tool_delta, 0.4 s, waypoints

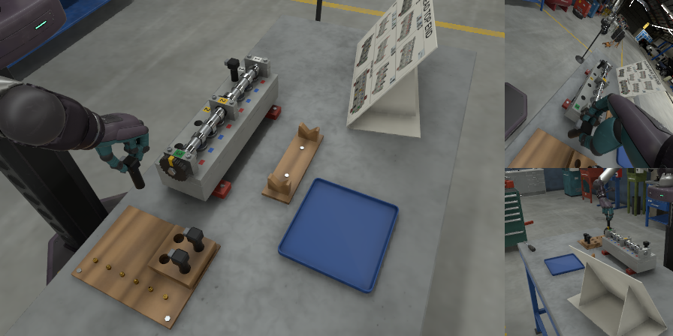R -259 506 458, 0 100 -1, 45 1 89, 21, tips 15 28 124, 23 64 125, 7 64 125, -10 43 56, -22 41 51. Base. Camera 1568, -4 76 65, 100 5 0

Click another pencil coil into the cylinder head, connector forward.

R520678493499500500485t502523493i498488496m499490495r500500500l500500500 B500500500
